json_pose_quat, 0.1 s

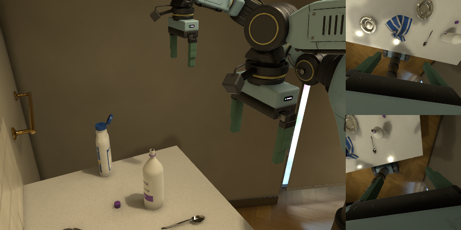R 348 -479 1356, 0 0 -100, 0 -100 0, 110. L 420 -38 1311, 0 0 -100, 0 -100 0, 110. Camera 760 305 1588, -39 -81 -44, -90 44 0
{"right": {"position": [0.348, -0.479, 1.356], "rotation": [0.000, -1.000, 0.000, 0.000], "gripper": 0.110}, "left": {"position": [0.420, -0.038, 1.311], "rotation": [0.000, 1.000, 0.001, 0.000], "gripper": 0.110}}

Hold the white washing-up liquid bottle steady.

{"right": {"position": [0.345, -0.483, 1.354], "rotation": [0.008, -1.000, 0.008, -0.004]}}
